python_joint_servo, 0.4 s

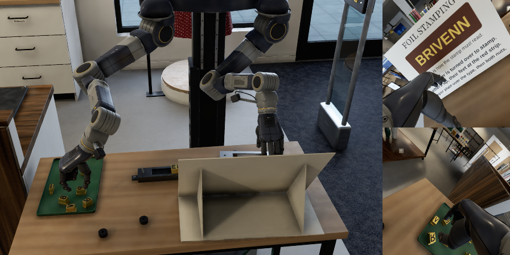R joints 53 70 -82 66 32 -91 93, 559 -475 92, -1 1 -100, 16 -99 -1, 19, tips 15 23 124, 15 70 126, 6 44 74, -10 41 66, -21 39 59. L joints -75 45 81 113 -33 -78 -24, 472 116 110, 0 -1 -100, -100 0 0, 96, tips 15 12 123, 21 -106 124, 4 -106 125, -13 -107 122, -28 -104 102. Torso joints 637. Base. Camera 1561 -200 927, -84 6 -54, 8 100 -1
right.servo_j([0.918, 1.219, -1.426, 1.146, 0.557, -1.586, 1.617])
right.gripper.move(0.019)
right.move_thumb(0.015, 0.023, 0.124)
right.move_index(0.015, 0.070, 0.126)
right.move_middle(0.006, 0.044, 0.074)
right.move_ring(-0.010, 0.041, 0.066)
right.move_little(-0.021, 0.039, 0.059)
left.servo_j([-1.306, 0.785, 1.410, 1.967, -0.576, -1.369, -0.419])
left.gripper.move(0.096)
left.move_thumb(0.015, 0.012, 0.123)
left.move_index(0.021, -0.106, 0.124)
left.move_middle(0.004, -0.106, 0.125)
left.move_ring(-0.013, -0.107, 0.122)
left.move_little(-0.028, -0.104, 0.102)
torso.move(0.637)
base.move(0.000, 0.000, 0.000)

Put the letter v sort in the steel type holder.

right.servo_j([0.822, 1.188, -1.424, 0.898, 0.529, -1.493, 1.685])
right.move_thumb(0.015, 0.024, 0.124)
right.move_index(0.015, 0.070, 0.125)
right.move_ring(-0.010, 0.041, 0.065)
left.servo_j([-1.308, 0.784, 1.412, 1.969, -0.575, -1.370, -0.419])
